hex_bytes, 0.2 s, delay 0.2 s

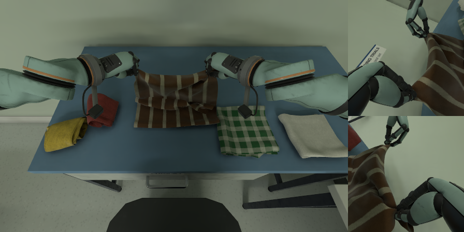R 102 321 340, -14 82 55, -74 -46 49, 0, tips 13 30 105, 18 41 105, 5 43 106. L -107 313 332, 16 82 54, -76 45 -46, 0, tips 11 -38 103, 17 -36 103, 3 -41 106. Base. Head 0 48. Camera 1297, 0 86 52, 100 0 0

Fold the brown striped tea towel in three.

7988B470F7B788D7D6FFF80080080080080080080080080076F7647028358A1818FFF800800800800800800800800800800800800800800
